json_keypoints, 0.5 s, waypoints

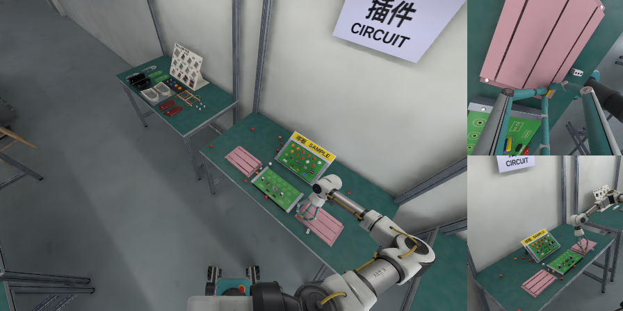R 437 -404 783, -22 22 -95, -66 68 31, 11, tips 0 -1 197, 15 8 199, -16 8 199. Base. Camera 74 -10 1881, 58 1 -81, 0 -100 -1
{"arm": {"points": [463.2, -430.9, 897.3, 447.7, -414.8, 778.4, 427.0, -393.5, 788.0], "thumb": [0.0, -1.5, 196.7], "index": [15.2, 7.5, 199.0], "middle": [-15.6, 7.9, 199.0]}, "base": [0.0, 0.0, 0.000]}

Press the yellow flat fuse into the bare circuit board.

{"arm": {"points": [463.1, -430.9, 896.7, 457.5, -425.0, 773.1, 416.9, -383.3, 792.1], "thumb": [0.0, -33.6, 199.8], "index": [21.3, 11.9, 199.5], "middle": [-20.7, 12.2, 199.5]}, "base": [0.2, 0.0, 0.000]}
